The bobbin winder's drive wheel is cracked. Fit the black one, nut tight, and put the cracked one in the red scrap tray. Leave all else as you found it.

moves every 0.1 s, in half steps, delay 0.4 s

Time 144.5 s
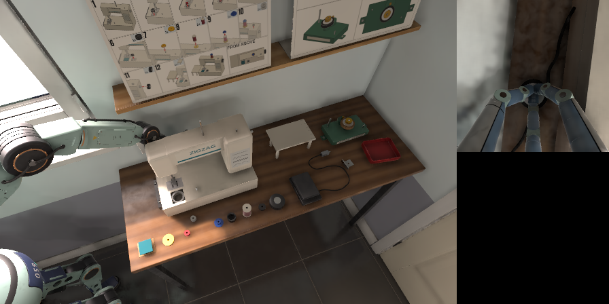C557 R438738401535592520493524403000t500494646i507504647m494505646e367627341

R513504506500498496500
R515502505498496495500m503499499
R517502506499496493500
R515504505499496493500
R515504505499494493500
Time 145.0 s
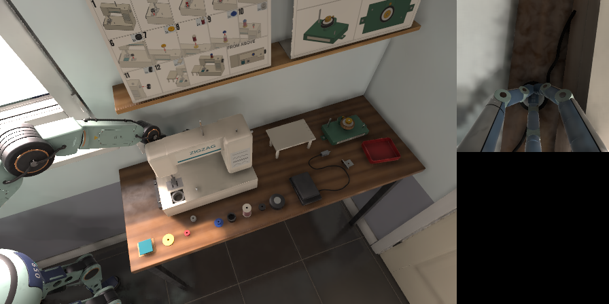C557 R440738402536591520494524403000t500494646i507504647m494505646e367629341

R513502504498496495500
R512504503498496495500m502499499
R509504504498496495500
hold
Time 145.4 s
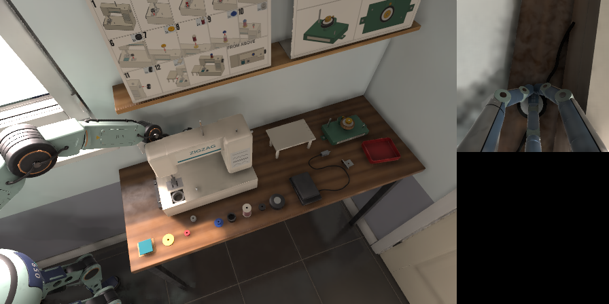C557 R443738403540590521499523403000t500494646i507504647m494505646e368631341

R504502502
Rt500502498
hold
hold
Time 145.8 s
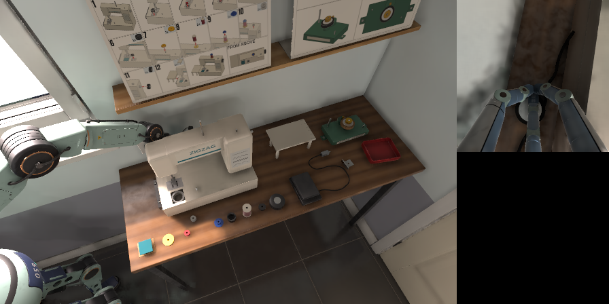C557 R445738403542589520502522402000t500494646i507504647m494505646e368632342

hold
R500500500
R496496498499502502500
R489490495497504507500
R479484492496506513500t500503499
R472486489495506520500
R465494485493506523500
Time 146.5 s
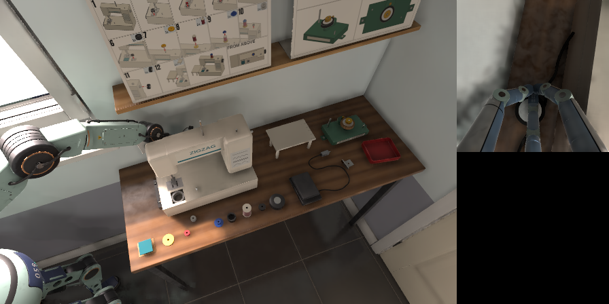C557 R445738403542589520502522402000t500493646i507504647m494504646e368632342

R465498485492506525500
R463500484492506525500
R463502484494506526500
R462504486494504526500
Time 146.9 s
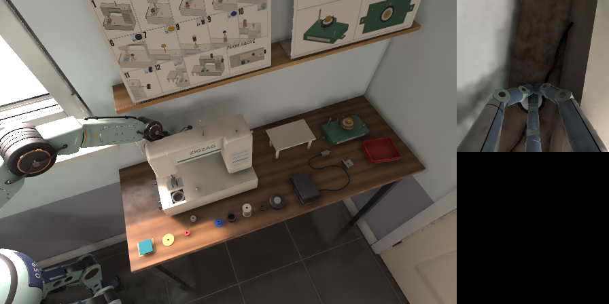C557 R440736401532593516495518402000t500493646i507504647m493505646e367629341

R471506491495502520500
R481508493497500512500m503498499
R489512495497500507500
R495516497m504498498
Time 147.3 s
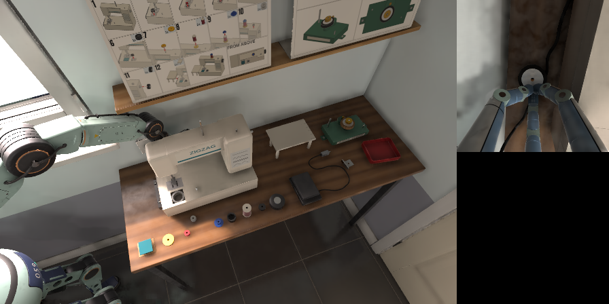C557 R431736397515598510488512401000t500493646i507504647m493505646e368629340

R500516500
R504514502501500498500
R510508503503500495500
R513504504502500492500
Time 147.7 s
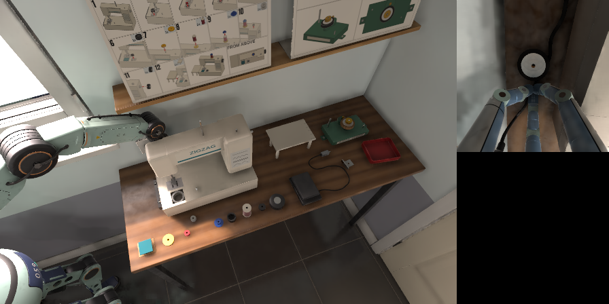C557 R427738396507600507487508401000t500493646i507504647m493505646e369631341

R515500505502500492500
R515500505503500490500t500506497i493496496m506496496
R514500502503500490500t500510495i488493492m511493493
R512500503502500492500t500509496i490494494m509494495
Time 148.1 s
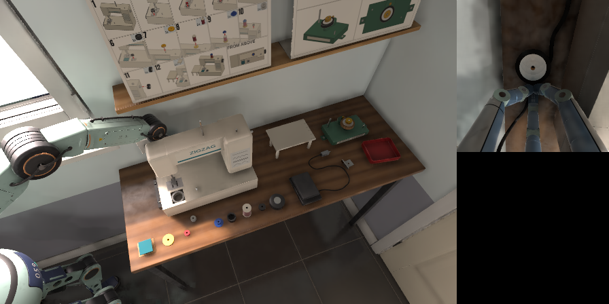C557 R429741396509599508487509401000t500493646i507504647m493505646e369633341

R509500504501500494500
R507500503
Rm509494495
Rt500509496
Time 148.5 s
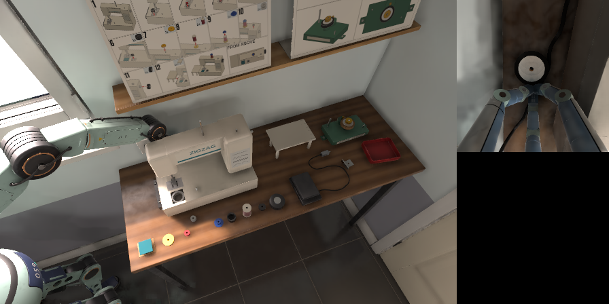C557 R432741397516598509488511401000t500494646i507504646m494504646e369633341

hold
Rt500510496i489493494m510493494
Rt500512494i487492492m512492492
Rt500513493i485491490m514490490
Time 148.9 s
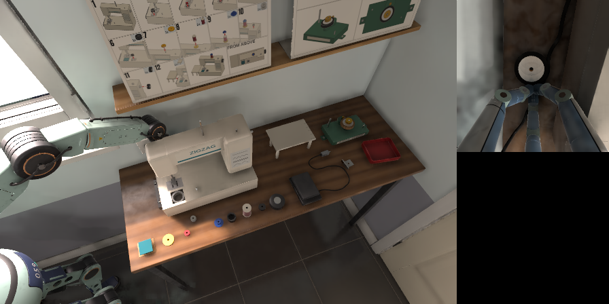C557 R433741398518598509488512401000t500495647i507504647m494505646e369633341

Rt500515491i482489487m517489488
R504500500502500496500t500516490i480488485m519488486
R510500503503500495500t500517490m520487486
R517500506503502490500t500511494i487492491m512491492
R522500506502502487500t500504498i495497497m504496498
R523500507504500487500t500505497i493496496m506495496
R525500508504500487500t500511494i486491491m513491491
R525502508504500487500t500518490i479487485m520487485
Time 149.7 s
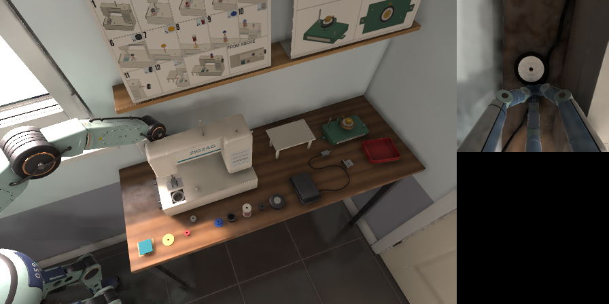C557 R435741398520597510488513402000t500496646i506504646m495505646e369633341

R525502508502500486500
R525500508502500487500t500517490
R525498508503500488500
R525500508503500488500t500513491i483490488m516489488
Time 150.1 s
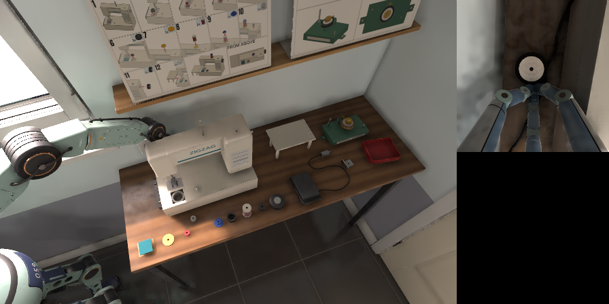C557 R440741400530595513489517402000t500495647i506504647m494505646e369634342

R522500509502500487500t500507496i491495495m508494495
R521500508501502489500t500502498i497498498m503497498
R519500507502502492500m503498498
R516500503501500494500
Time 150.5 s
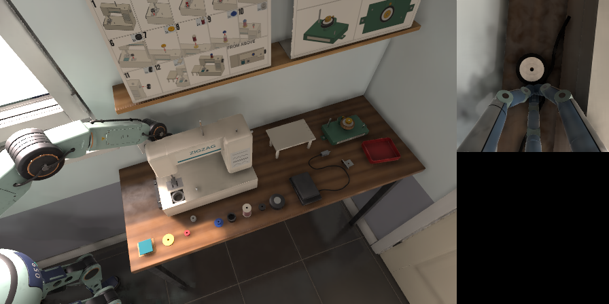C557 R446741402538591515491520402000t500496647i506505646m495505646e369636342

R511500501500500496500
Rm503497498
R500500500501500498500
hold
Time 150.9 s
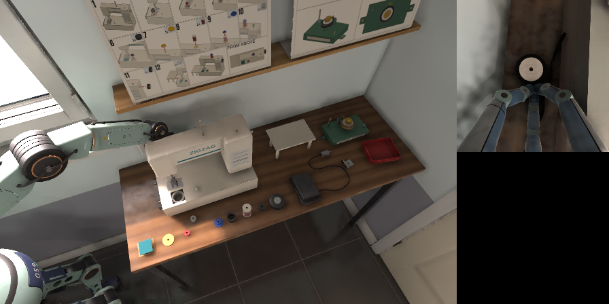C557 R450741403544588515492521403000t500494646i507505647m494505647e369639343

hold
hold
R504502502499498497500
R507502503497494496500
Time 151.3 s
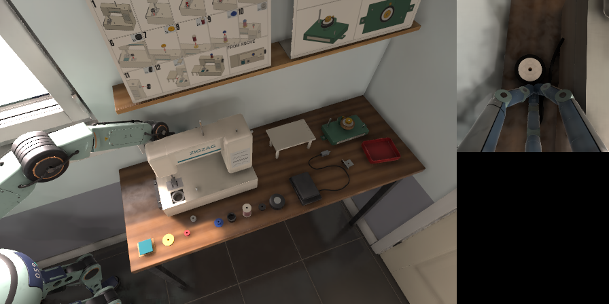C557 R451741403546587515492521403000t500494646i507505647m494505647e369639343

R513500506495490493500
R517498506494488488500
R517498506493486488500
R517500506493486488500
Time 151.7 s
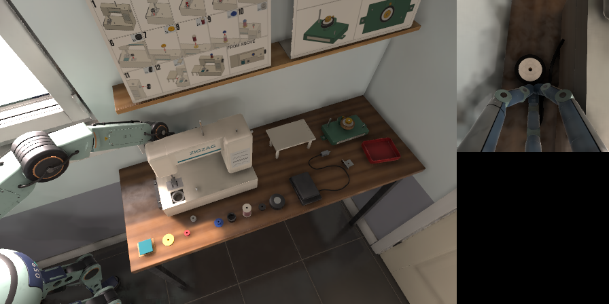C557 R452741404547587516494521402000t500494646i507505647m494505647e369640343

R519500507493486488500
R519500507492488485500
R519500507492488485500
R519500507492488485500
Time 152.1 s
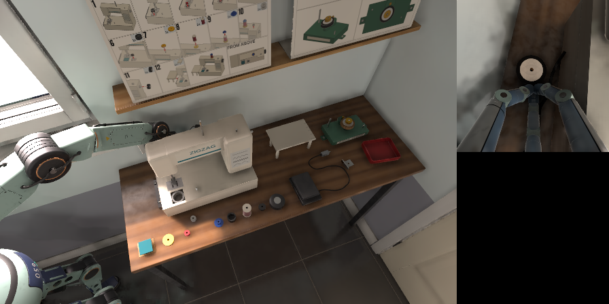C557 R456741405553584516506516401000t500494646i507505647m494505647e369642343

R520500505494488486500m503498498
R519500507493488488500
R517500506494492488500
R515502505496494489500
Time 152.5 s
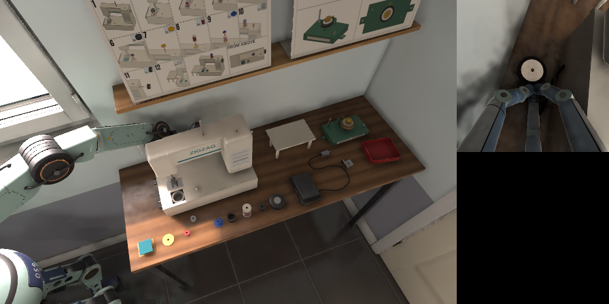C557 R460740406559579516516508402000t500494646i507505647m494505647e369646344

R512502503
R508500502499498497500
R504500500499498497500
hold
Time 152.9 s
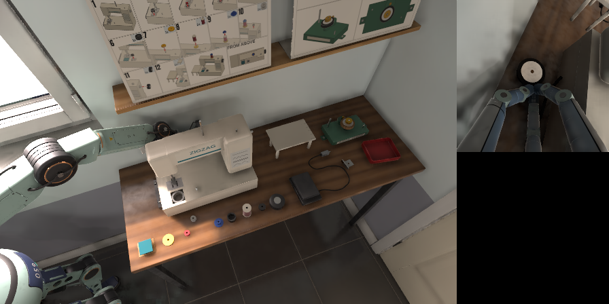C557 R464740408565574518523503403000t500494646i507505647m493506646e370649344

hold
hold
R499500502
R496500503502500501500
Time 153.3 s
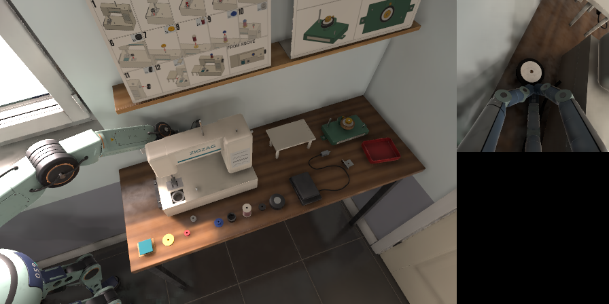C557 R465740408566573518525502403000t500494646i507505647m493506646e370650344

R496500505505498503500
R497500507506496501500
R501500507505498498500t500503498
R504500506505498498500
R508500506504498497500m504497498
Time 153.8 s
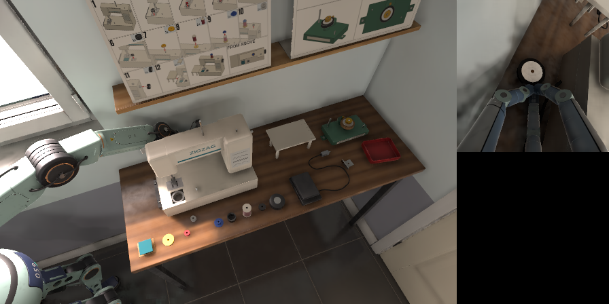C557 R464740409565573520525503403000t500494646i507505647m493506646e370650344

R513500504502500496500
R515502505500502496500
R518502504501502494500
R520500505501502494500
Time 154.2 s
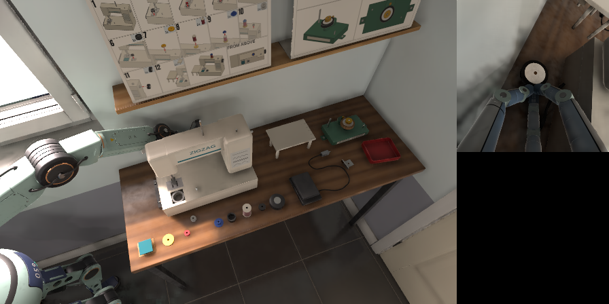C557 R465740410566572523527507404000t500494646i507505647m493505646e370650344

R520500505499502493500
R516500503499502493500
R514502502499502493500
R512500503501500494500
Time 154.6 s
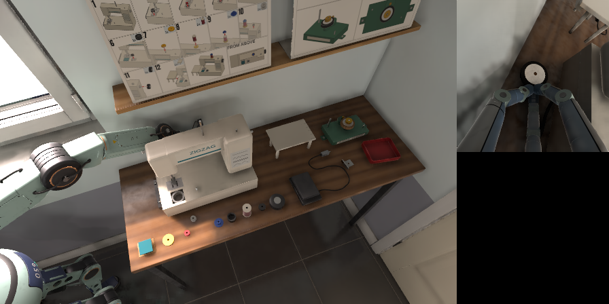C557 R469740411569569523526506404000t500494646i507505647m494505646e370656344

R508502502500500496500
hold
hold
hold
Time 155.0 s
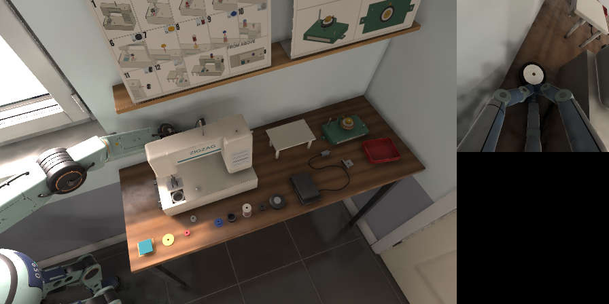C557 R472741412572566522525504403000t500494646i507505647m494505646e370661344

R495496497499500502500
R490492493497502505500
R483484490494502508500
R474480485492502512500
R468476483493504514500
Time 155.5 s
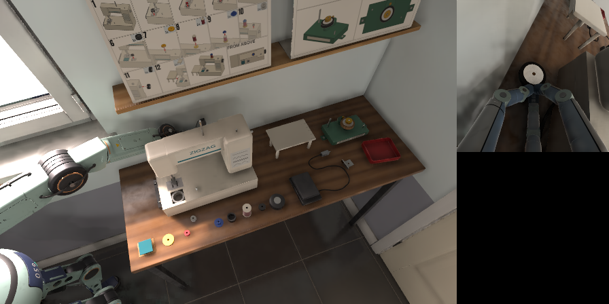C557 R472740411573565521525504403000t500494646i507505647m494505646e370661344

R465474481495504515500
R460472481495504515500
R459470480497504516500
R452466479499504515500
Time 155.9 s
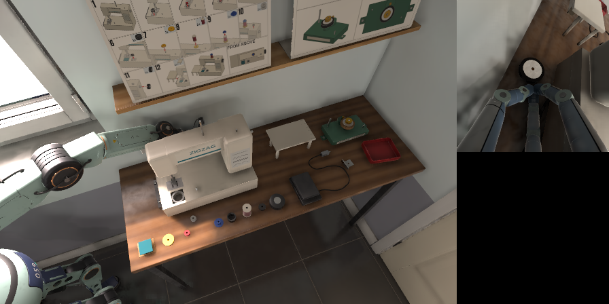C557 R468737409569571517523501403000t500494646i507505647m494505646e370650344

R447464481500502513500
R444464482502502514500
R442464483502502514500
R441464485503502512500
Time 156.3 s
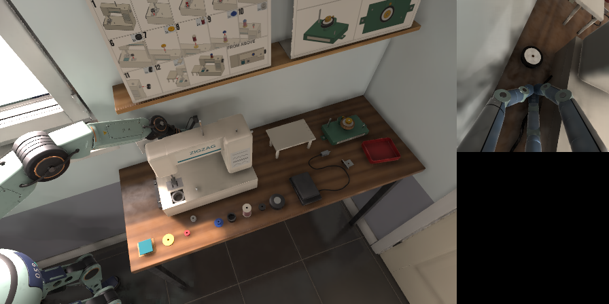C557 R459731405561578514521501402000t500494646i507505647m494505646e367635343

R440464487504502511500
R440464487504502511500m504497498
R440464487506502510500
R440464487506502510500
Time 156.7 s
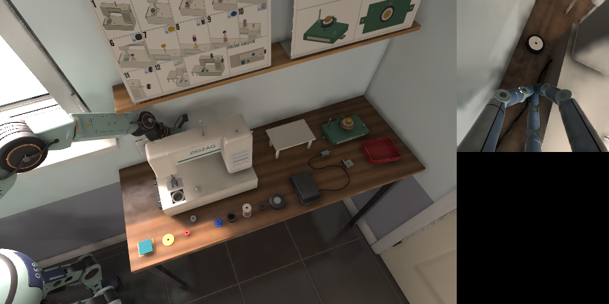C557 R447723401554583515519505402000t500494646i507505647m494505646e363619340

R440462487505502509500
R440462487505504509500
R441460485506506510500t500504499
R442458481506506510500
